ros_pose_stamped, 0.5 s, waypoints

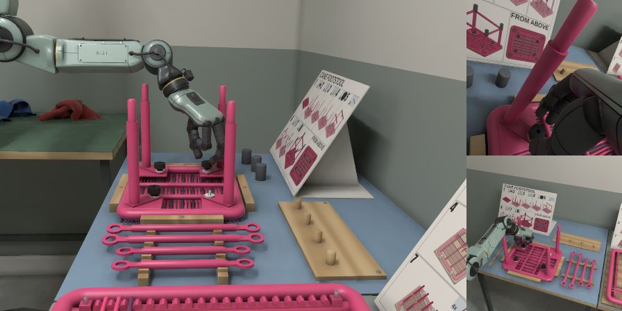R 586 108 76, 4 9 -99, 91 -41 0, 33, tips 19 30 149, 31 82 150, 8 82 150, -13 49 80. Base. Camera 834 -947 372, -16 95 -27, 98 18 3
pose: {position: {x: 0.5858, y: 0.1081, z: 0.0763}, orientation: {x: -0.839, y: -0.542, z: -0.041, w: 0.029}}
gripper: {position: 0.0330}
thumb: {thumb_x: 0.0191, thumb_y: 0.0300, thumb_z: 0.1486}
index: {index_x: 0.0309, index_y: 0.0821, index_z: 0.1501}
middle: {middle_x: 0.0078, middle_y: 0.0822, middle_z: 0.1501}
ring: {ring_x: -0.0133, ring_y: 0.0486, ring_z: 0.0797}
base: {forward: 0.0000, left: 0.0000, turn_left: 0.000}

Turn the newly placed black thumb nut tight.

pose: {position: {x: 0.5839, y: 0.1049, z: 0.0780}, orientation: {x: -0.790, y: -0.583, z: -0.148, w: 0.116}}
thumb: {thumb_x: 0.0190, thumb_y: 0.0298, thumb_z: 0.1486}
index: {index_x: 0.0309, index_y: 0.0820, index_z: 0.1501}
middle: {middle_x: 0.0078, middle_y: 0.0829, middle_z: 0.1501}
ring: {ring_x: -0.0132, ring_y: 0.0486, ring_z: 0.0798}
